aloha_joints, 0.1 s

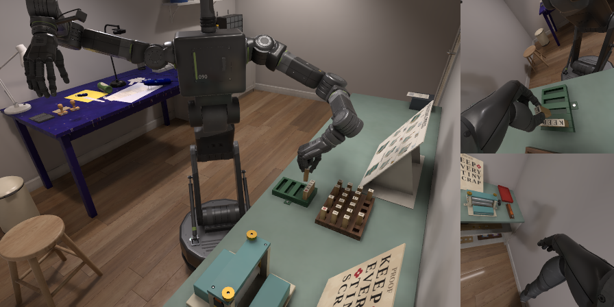R joints 10 107 15 101 103 -74 15, 395 -463 480, 0 0 -100, 100 0 0, 96, tips 15 -12 123, 21 106 124, 4 106 125, -13 107 122, -28 104 102. L joints 53 51 -55 75 104 -89 -90, 440 296 126, 0 0 -100, 29 96 0, 4, tips 15 -34 124, 16 -60 125, 7 -45 62, -10 -43 56, -22 -42 51. Torso joints 382. Base. Camera 1251 -74 722, -85 10 -52, 13 99 -3
[0.918, 0.883, -0.957, 1.313, 1.814, -1.545, -1.576, 0.04, 0.015, -0.034, 0.124, 0.016, -0.060, 0.125, 0.007, -0.045, 0.062, -0.010, -0.043, 0.056, -0.022, -0.042, 0.051, 0.167, 1.863, 0.262, 1.760, 1.790, -1.295, 0.265, 1.00, 0.015, -0.012, 0.123, 0.021, 0.106, 0.124, 0.004, 0.106, 0.125, -0.013, 0.107, 0.122, -0.028, 0.104, 0.102, 0.382, 0.000, 0.000, 0.000]

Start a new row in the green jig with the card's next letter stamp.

[0.984, 0.814, -1.045, 1.256, 1.796, -1.723, -1.844, 0.00, 0.016, -0.045, 0.121, 0.018, -0.049, 0.122, 0.007, -0.045, 0.062, -0.010, -0.043, 0.056, -0.021, -0.041, 0.051, 0.168, 1.862, 0.261, 1.761, 1.789, -1.295, 0.265, 1.00, 0.015, -0.012, 0.123, 0.021, 0.106, 0.124, 0.004, 0.106, 0.125, -0.013, 0.107, 0.122, -0.028, 0.104, 0.102, 0.382, 0.000, 0.000, 0.000]
